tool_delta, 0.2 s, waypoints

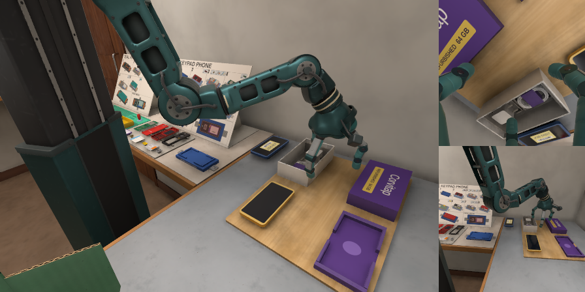R 250 344 509, 9 99 10, -91 4 42, 111, tips 0 -64 153, 55 32 153, -55 32 153. Base. Camera 1276, -4 48 87, 100 7 0

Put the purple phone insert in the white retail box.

R546484495500505509514t500494500i506503500m493504500 B500500500
